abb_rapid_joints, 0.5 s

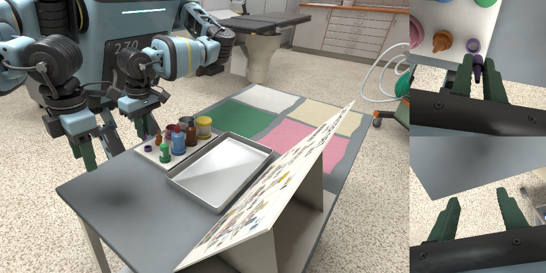R joints 100 80 -79 123 85 -88 -41, 390 -387 149, -1 0 -100, 100 -10 -1, 50. L joints 99 -16 -94 87 73 -91 103, 315 -174 85, 1 0 -100, -1 -100 0, 15. Torso joints 412. Base. Camera 837 -552 472, -51 67 -54, 78 62 3
T_ROB_R: MoveAbsJ [99.9,79.8,-79.3,122.9,85.3,-87.6,-41.4], vmax, fine, tool0;
T_ROB_R: g_MoveTo 49.9;
T_ROB_L: MoveAbsJ [98.6,-16.0,-93.6,87.2,72.8,-90.5,103.3], vmax, fine, tool0;
T_ROB_L: g_MoveTo 15.0;
Set_torso [412.2];
Set_base [0.0,0.0,0.0];

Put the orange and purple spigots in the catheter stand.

T_ROB_R: MoveAbsJ [99.9,80.1,-78.9,121.9,85.6,-87.8,-47.7], vmax, fine, tool0;
T_ROB_L: MoveAbsJ [96.7,-15.8,-95.4,86.0,70.9,-88.7,102.6], vmax, fine, tool0;
T_ROB_L: g_MoveTo 11.4;
